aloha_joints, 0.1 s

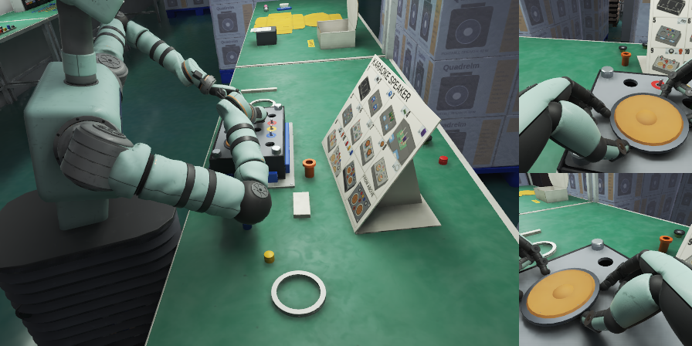R joints 66 20 -53 107 50 -76 115, 474 157 93, -11 70 -71, 99 16 0, 21, tips 14 16 105, 13 63 105, 5 36 62. L joints 74 107 -87 134 22 -12 133, 455 256 94, 11 -70 -71, -99 -16 0, 22, tips 13 -15 104, 13 -62 105, 5 -36 62. Torso joints 170. Base. Camera 222 -900 612, 20 82 -54, 95 -30 -9
[1.290, 1.865, -1.520, 2.336, 0.385, -0.217, 2.329, 0.27, 0.013, -0.015, 0.104, 0.013, -0.062, 0.105, 0.005, -0.036, 0.062, 1.158, 0.347, -0.929, 1.872, 0.874, -1.321, 2.004, 0.26, 0.014, 0.016, 0.105, 0.013, 0.063, 0.105, 0.005, 0.036, 0.062, 0.170, 0.000, 0.000, 0.000]

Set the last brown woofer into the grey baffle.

[1.284, 1.876, -1.521, 2.330, 0.379, -0.196, 2.319, 0.28, 0.013, -0.015, 0.104, 0.013, -0.064, 0.105, 0.005, -0.037, 0.063, 1.153, 0.360, -0.925, 1.881, 0.882, -1.320, 1.999, 0.27, 0.014, 0.016, 0.105, 0.013, 0.063, 0.105, 0.005, 0.037, 0.063, 0.170, 0.000, 0.000, 0.000]
